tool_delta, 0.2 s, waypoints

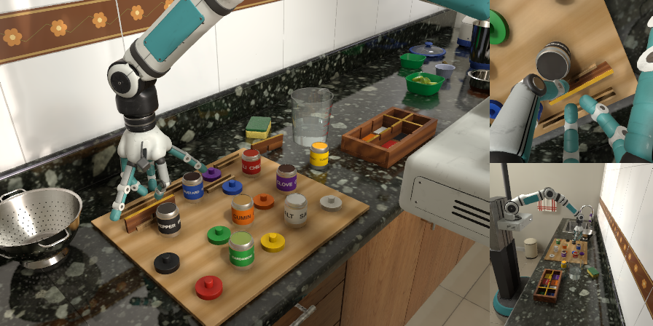R -212 512 778, 1 100 0, -73 0 68, 21, tips 0 -18 146, 113 -37 129, 11 15 146, -11 15 147, -112 -36 129. Base. Camera 1463, -2 50 86, 100 3 0

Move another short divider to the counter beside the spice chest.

R525520504499501505499t500499501i500500500m500500500r500500500l499499500
